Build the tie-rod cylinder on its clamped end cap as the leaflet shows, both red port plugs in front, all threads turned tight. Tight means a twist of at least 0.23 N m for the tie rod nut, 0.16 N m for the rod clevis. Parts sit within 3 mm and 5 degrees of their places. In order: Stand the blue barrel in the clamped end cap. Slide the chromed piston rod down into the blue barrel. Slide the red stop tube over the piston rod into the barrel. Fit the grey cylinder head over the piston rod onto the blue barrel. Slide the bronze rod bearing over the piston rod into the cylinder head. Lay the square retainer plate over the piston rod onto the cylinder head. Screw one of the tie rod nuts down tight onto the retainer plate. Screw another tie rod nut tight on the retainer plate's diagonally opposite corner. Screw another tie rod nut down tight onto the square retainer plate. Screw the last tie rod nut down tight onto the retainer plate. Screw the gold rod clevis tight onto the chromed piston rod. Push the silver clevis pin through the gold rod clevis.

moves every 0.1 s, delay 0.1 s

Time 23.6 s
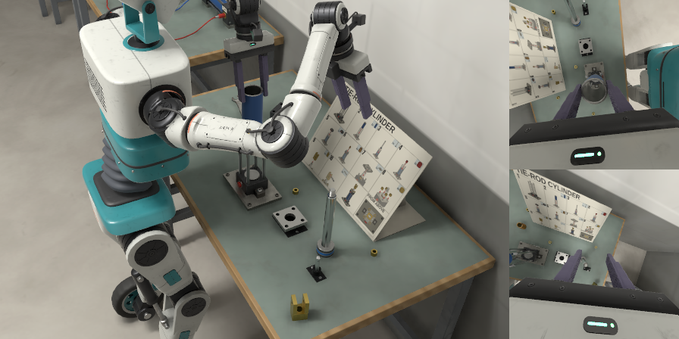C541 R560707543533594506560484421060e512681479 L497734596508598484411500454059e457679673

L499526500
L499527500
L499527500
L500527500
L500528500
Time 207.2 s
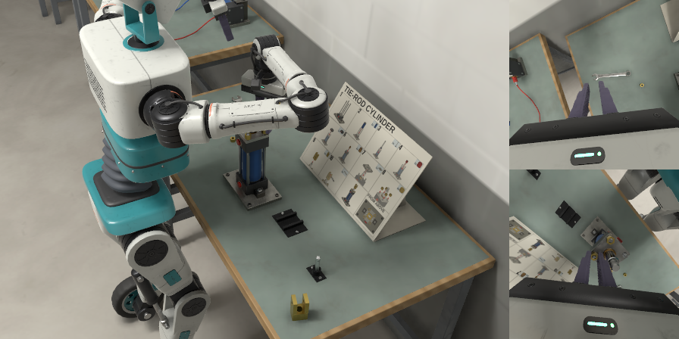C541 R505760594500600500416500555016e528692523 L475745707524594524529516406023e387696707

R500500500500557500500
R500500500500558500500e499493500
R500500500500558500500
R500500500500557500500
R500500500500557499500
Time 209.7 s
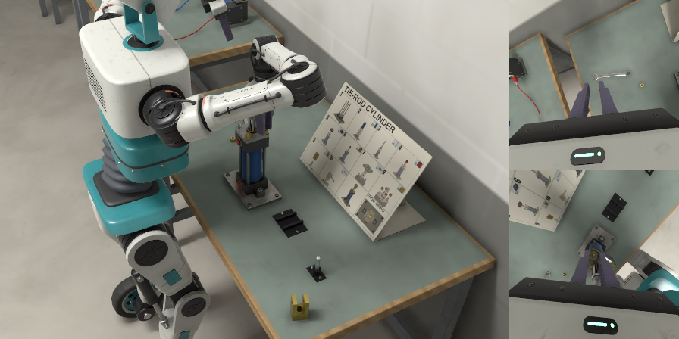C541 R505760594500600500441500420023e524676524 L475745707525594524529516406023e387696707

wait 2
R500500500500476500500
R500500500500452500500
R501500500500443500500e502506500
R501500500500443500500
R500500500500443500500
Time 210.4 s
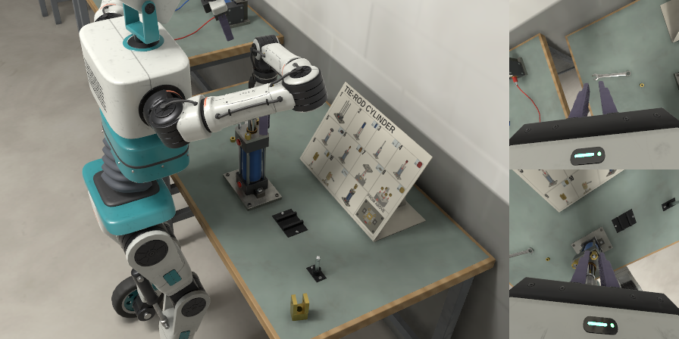C541 R505760594500600500494500400023e525679523 L475745707525594524529516406023e387696707

R500500500500442500500
R500500500500442500500
R500500500500443500500
R499500500500443500500e501504500
R500500500500442500500
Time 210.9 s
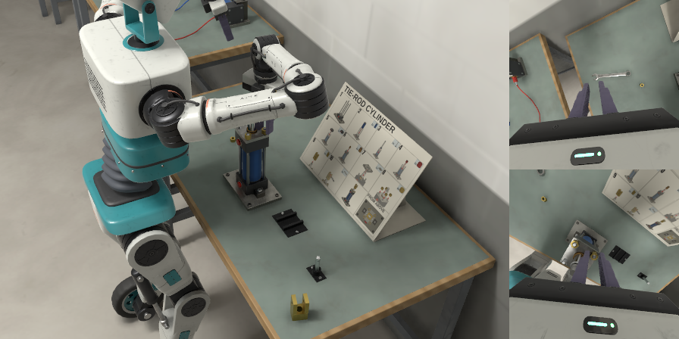C541 R505760594500600500586500448023e527684523 L475745707524594524529516406023e387696707

R500500500500442500500
R500501500500442500500
R499501499500442500500
R500500499500443500500e500503501
R500500500500443500500
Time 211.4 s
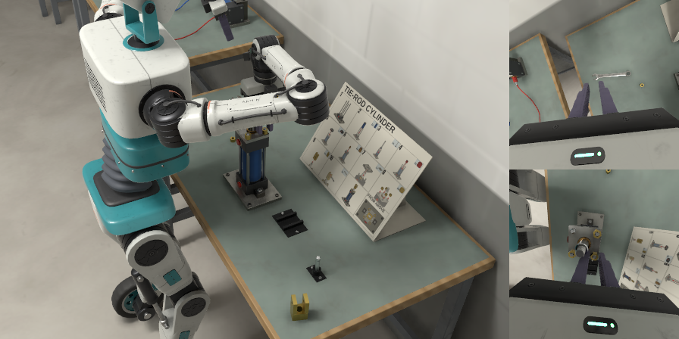C541 R505760594500600500585500552023e528687523 L475745707525594524529516406023e387696707

R500500501500442500500
R500500500500442500500
R501500500499443500500
R500500500499443500500e501503501
R500500500500442500500
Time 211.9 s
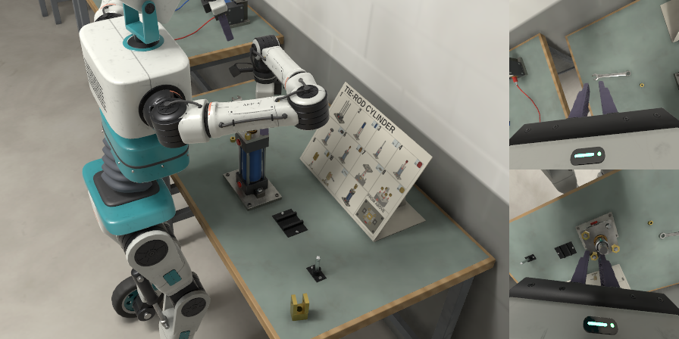C541 R505760594500600500493500600023e528691523 L475745707525594524529516406023e387696707

R500500500500442500500
R500500500500443500500
R500500500500443500500e500502500
R500500500500446500477
R500500500500466500500
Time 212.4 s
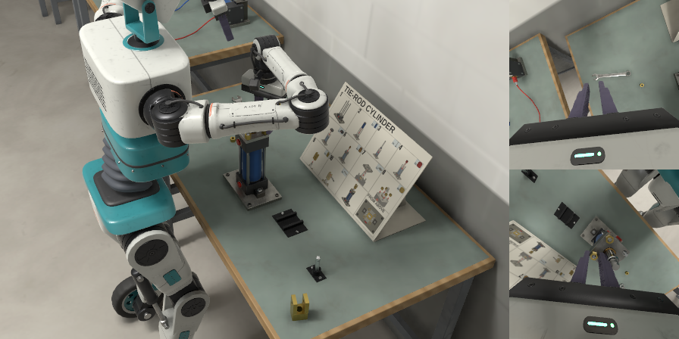C541 R505760594500600500408500540023e528693523 L475745707524594524529516406023e387696707

R500500500
hold
hold
hold
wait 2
R499500500500522500500
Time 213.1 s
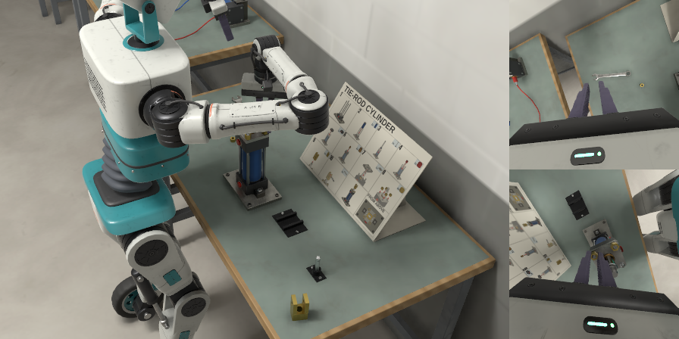C541 R505760594500600500401500512016e529693523 L475745707524594524529516406023e387696707

R499500500500544500500
R499500500500551500500e499494501
R499500500500552500500
R499500500500553500500
R499500500500552500500
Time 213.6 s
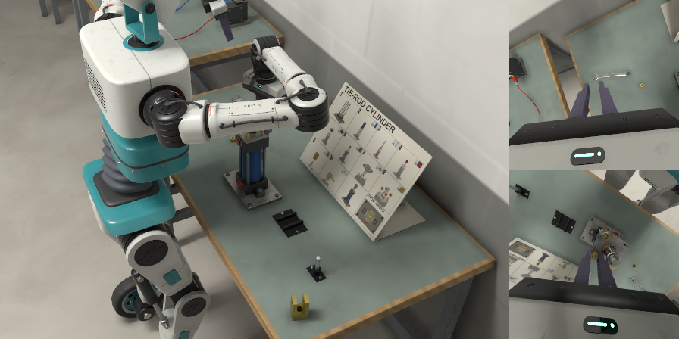C541 R505760594500600500433500574016e528692523 L475745707524594524529516406023e387696707

R499500500500552500500e499494501
R499500500500553500500
R499500500500553500500
R499499500500552500500
R499499500500552500500e499493500
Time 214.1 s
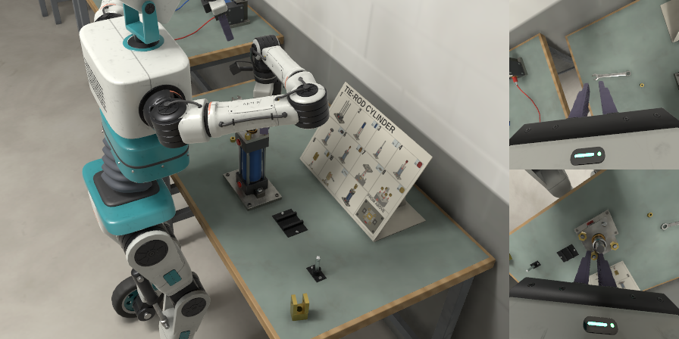C541 R505760594501600500526500597016e528689523 L475745707524594524529516406023e387696707

R499499500500552500500
R499499500500552500500
R499499500500553500500
R499499500500553500500e498491500
R499499500500552500500
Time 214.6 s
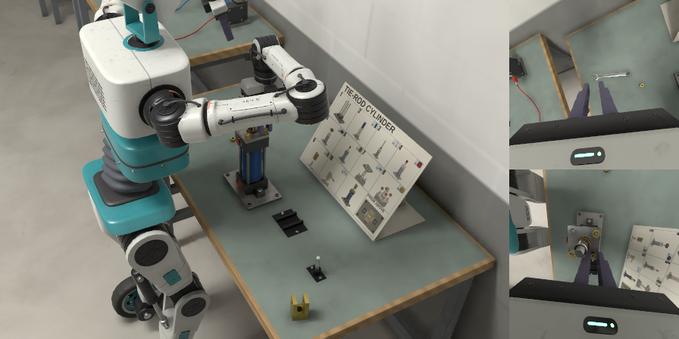C541 R505760594500600500595500531016e527687523 L475745707524594524529516406023e387696707

R499499500500552500500
R499499500500553500500
R499499500500553499500
R499499500500551499500e498491500
R499499500500546500500
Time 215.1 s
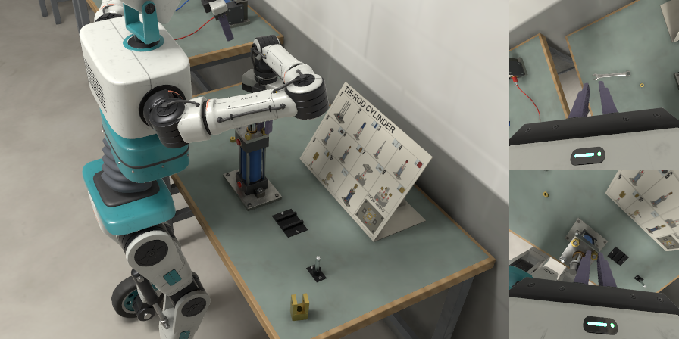C541 R505761594500600500578500437016e527683523 L475745707524594524529516406023e387696707

R499499500500540500500
R499499500500537500500
R499499500500537500500
R499499500500537500500e498492500
R499499500500535500500
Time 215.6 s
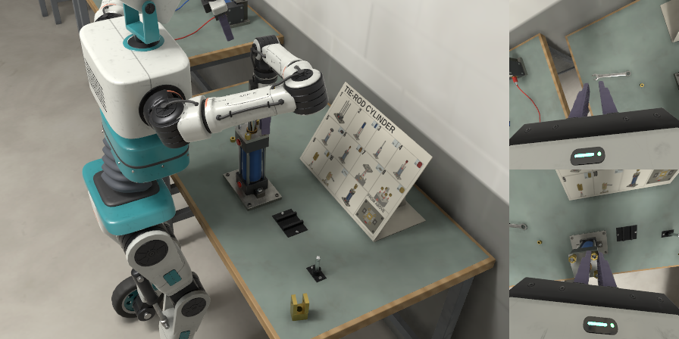C541 R505761594500600500512500401016e526680523 L475745707524594524529516406023e387696707

R499499500500522500500
R499499500500509500500
hold
hold
R500499500500502500510
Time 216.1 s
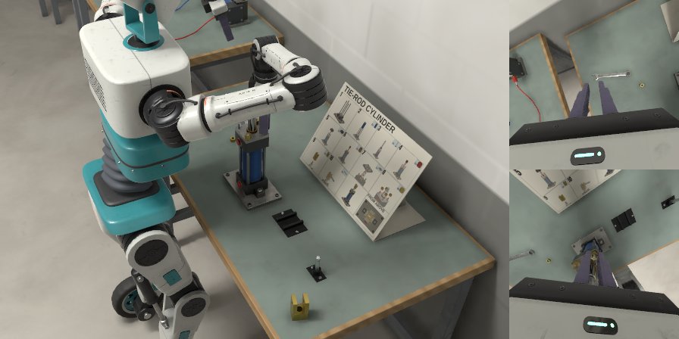C541 R505761594500600500480500402016e525678524 L475745707524594524529516406023e387696707

R500499500500502500507
hold
R500499500
hold
hold
hold
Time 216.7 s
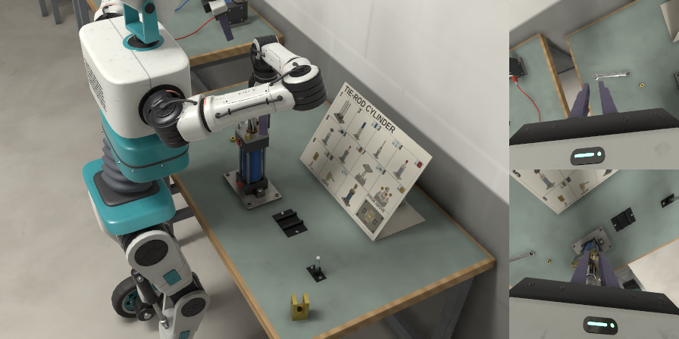C541 R505760594500600500478500402023e525678524 L475745707525594524529516406023e387696707

hold
R500490500
R500480500
R500471500
R500467500
R500469500
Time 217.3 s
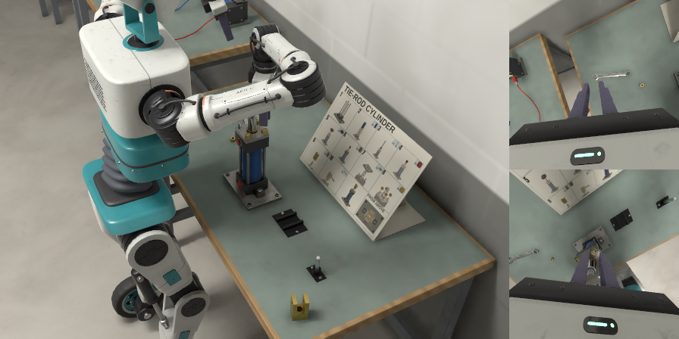C541 R505751594500600500478500402023e524675522 L475745707525594524529516406023e387696707

R501475499
R505482494500498499500
R512487488501496497500
R522492479503493494500
R531495471506490491500
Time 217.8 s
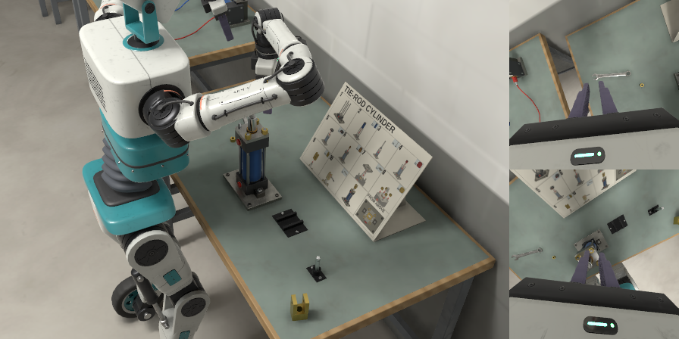C541 R509739591504600501483502402023e522671518 L475745707525594524529516406023e387696707

R536498466506487487500e491510445
R538500464505484485500e487513444
R538501463502483486500e485518449
R538503462498482487500e484520455
R538505461494482490500
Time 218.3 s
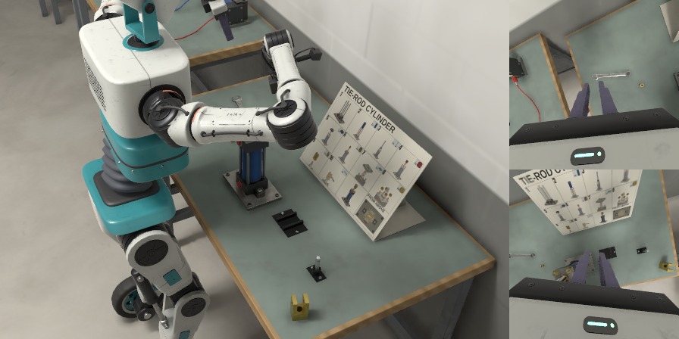C541 R529739572525596514513511401023e517677490 L475745707525594524529516406023e387696707

R536505461490482494500
R535505460488482496500
R535505460488483497500
R535506460489485498500
R535506461491486497500
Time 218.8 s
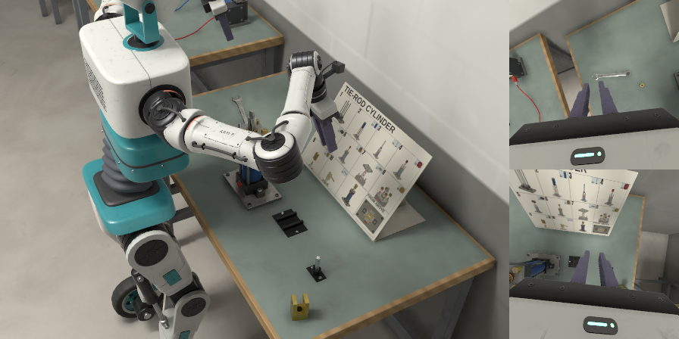C541 R549742550530595507545492411023e510687474 L475745707525594524529516406023e387696707

R532505465493488496500e489508487
R527504471495491497500e489505487
R519503480497495497500
R513503487499497498500
R506502494
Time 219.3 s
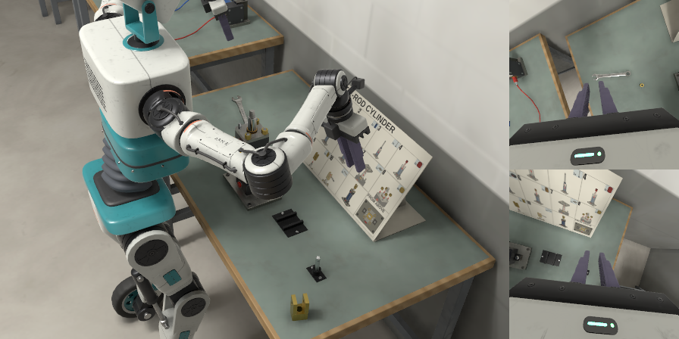C541 R563745534534594503559482421023e505691468 L475745707525594524529516406023e387696707

R502500498
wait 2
B499500500
B490500500
B476500501
B465500502
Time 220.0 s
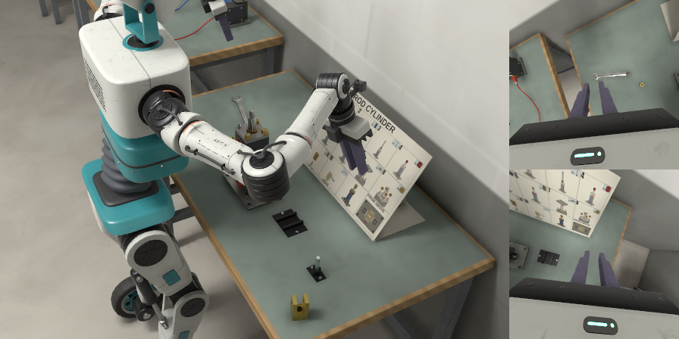C541 R564745533534594503559481422023e503692466 L474745707524594524529516406023e385696707

B465500502
B477500501
hold
hold
hold
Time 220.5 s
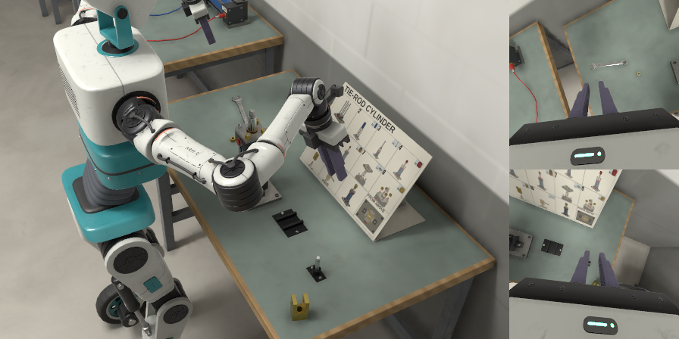C541 R550744527534594504560481422023e491692460 L461745700525594524529516406023e372696700

hold
hold
hold
hold
hold
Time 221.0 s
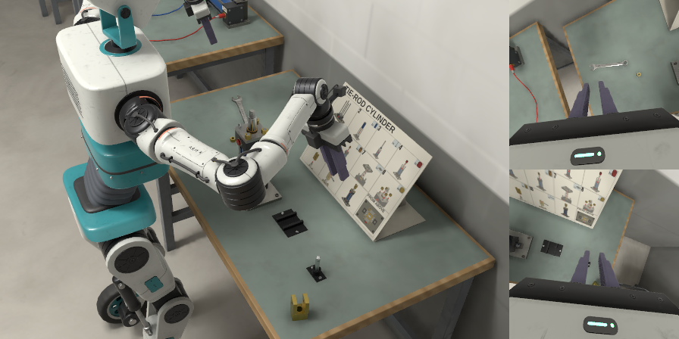C541 R552745527534594504560481422023e491692461 L462745701524594524529516406023e373696700

hold
hold
L503506494500501501521
L506514486499501501500
L510523477499502502500
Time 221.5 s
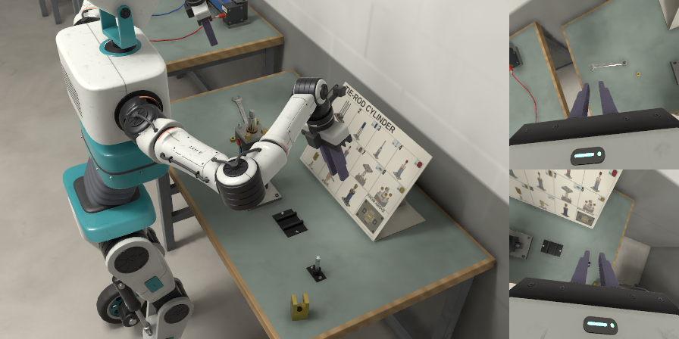C541 R551745527534594504560481422023e491692461 L462747699524594523528516405023e374696701

L513530471498504502500
L515534468498505501500
L515537467498506500500
L515538467499507498500
L515538467499507498500
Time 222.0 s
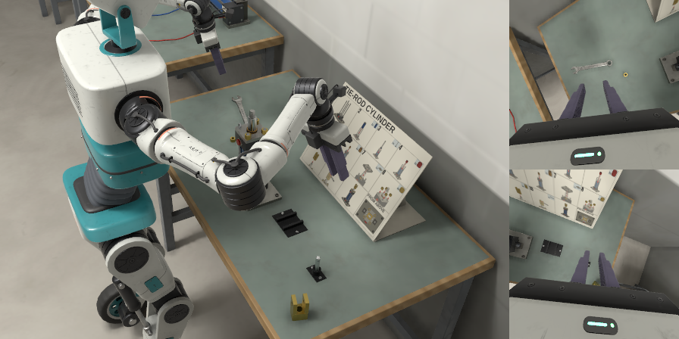C541 R551745527534594504560481422023e491692461 L470765683524595519520514403044e384700701

L514539468498507500500e524511498
L513541470497507502500e527511496
L511542472496507506500
L508544473495506510500
L506546475494506513500
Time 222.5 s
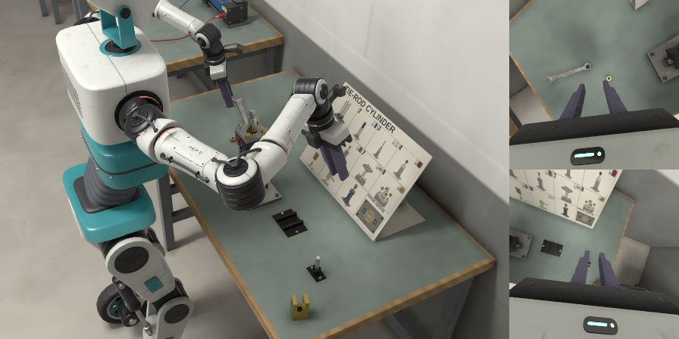C541 R551745527534594504560481422023e491692461 L477787666520597511506510401044e399707699

L505546479493505514500
L502542486494504511500
L501536492496503507500
L500527496498502503500
L500517499
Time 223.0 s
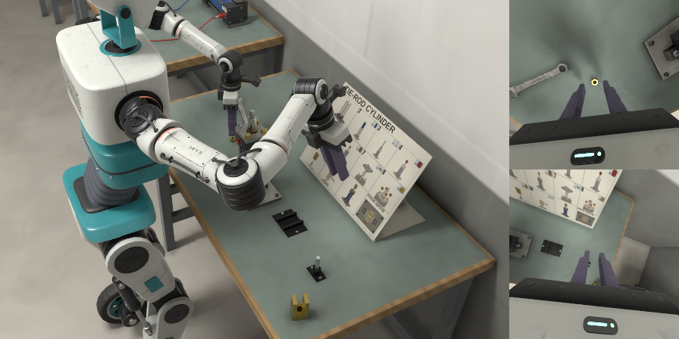C541 R551745527534594504560481422023e491692461 L479810658500600500498500400044e416718692

L500508500
hold
L500500500500500500500
hold
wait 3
L500506501
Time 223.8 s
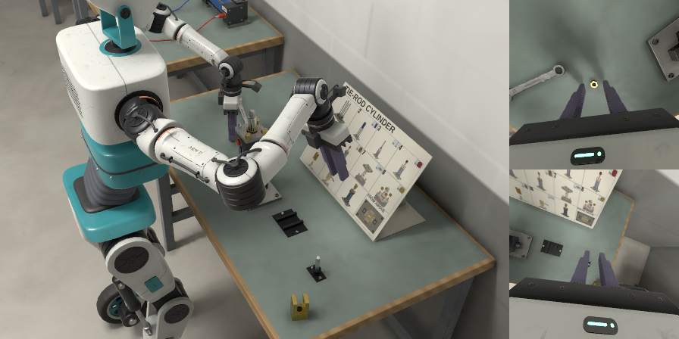C541 R551745527534594504560481422023e491692461 L479813658500600500497500400044e417720691

L500512501
L500513500
L500509500
L500505500
Le502497500
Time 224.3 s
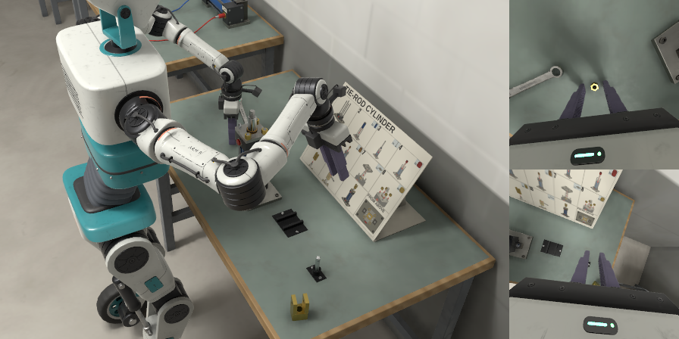C541 R551745527534594504560481422023e491692461 L479818658500600500497500400044e417722691

hold
hold
L500500500500500500460
L500500500500499500460
L500500500500500500460
hold
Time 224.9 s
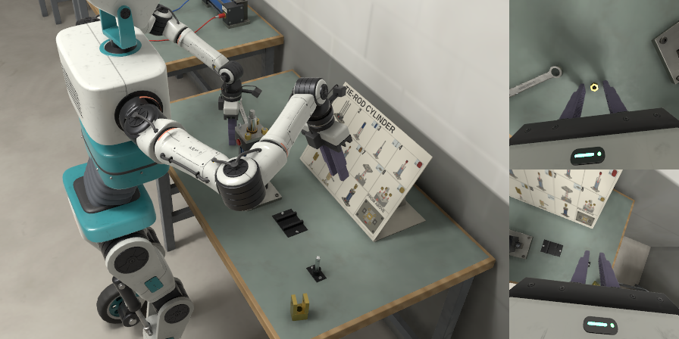C541 R551745527534594504560481422023e491692461 L479818658500600500498500400044e418722690

L500500500500500500463
hold
hold
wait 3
L500491500
L500482499500499500500
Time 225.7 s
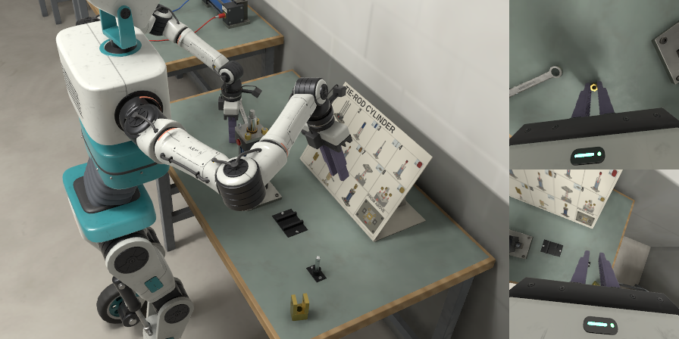C541 R551745527534594504560481422023e491692461 L479818658500600500498500400016e418722690

L501475494500496500500
L501470487500491500500
L503464479500484501500
L504460473500479501500
L504458468500474501500
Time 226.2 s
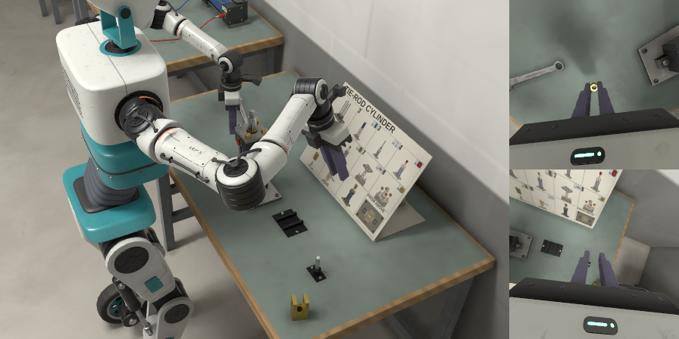C541 R551745527534594504560481422023e491692461 L479804653500600500512500401016e418716691

L504458467500471500500
L504460466500468500500
L505461465499466501500e522482487
L505461465499466501500e523480485
L505460465500466500500e524483481
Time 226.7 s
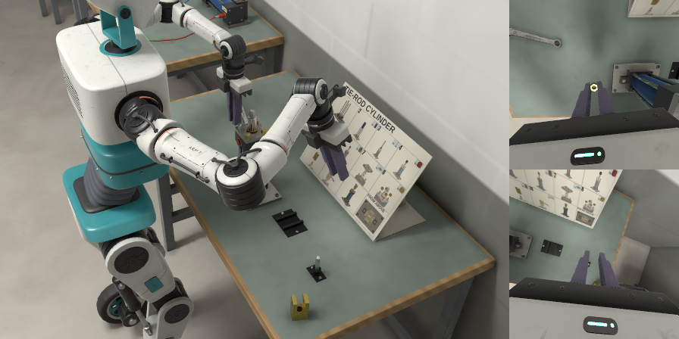C541 R551745527534594504560481422023e491693461 L482781634500600500563500422016e428708687

L505461464500466500500e524484480
L505463463500467500500e523482478
L505465463500470500500e522481476
L505465463499474500500e520480475
L504471466499480501500
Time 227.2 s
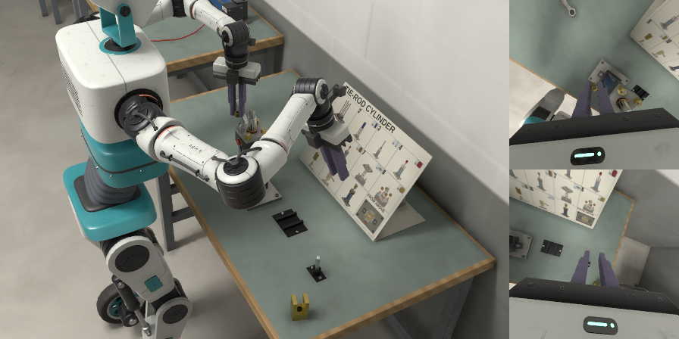C541 R551745527534594504560481422023e491692461 L485760615500600501596500473016e441698675

L504478471500485500500
L503490479500490500500
L502500486499495500500
L501508493499498500500
L501512498
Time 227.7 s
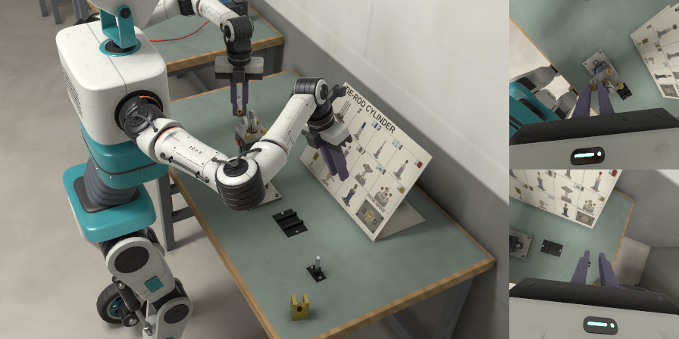C541 R551745527534594504560481422023e491692461 L487751601499600500600501498016e448692664

L500508500
hold
hold
hold
L500500500500499500500
hold
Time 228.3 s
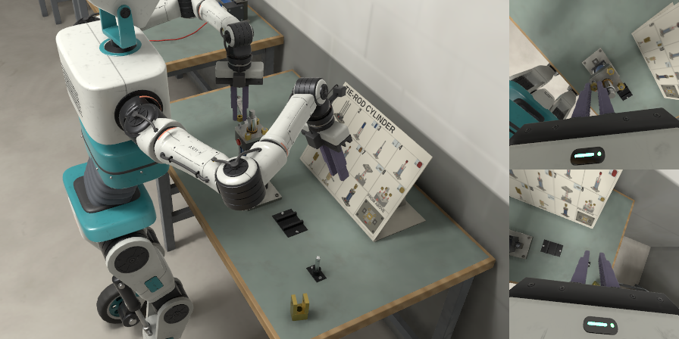C541 R551745527534594504560481422023e491692461 L487754600500600500600500499016e449694664

hold
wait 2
L500503500501501500500
L500506501
L500507501
L500507500500500499500
